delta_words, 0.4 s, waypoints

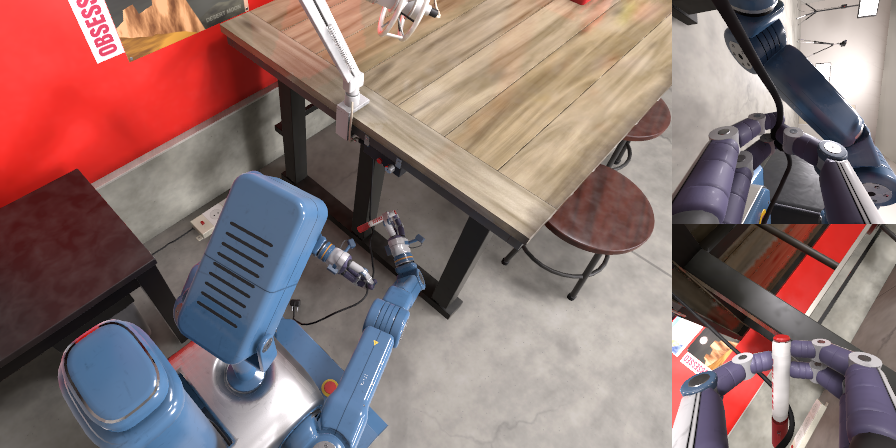R 208 1132 861, -28 -29 91, 46 80 39, 11, tips 0 -17 130, 12 12 131, -12 10 129. L 143 1143 610, 83 21 -52, 13 -97 -19, 0, tips 0 -5 140, 12 -7 143, -12 2 144. Camera 1491, 3 81 58, 100 -3 0

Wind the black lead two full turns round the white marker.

R left 1 up 3 away 1 tipaway 0 close 11t500523484i500482489m500484492 L left 1 up 4 near 5 tipaway 0t500474479i500521488m500526483
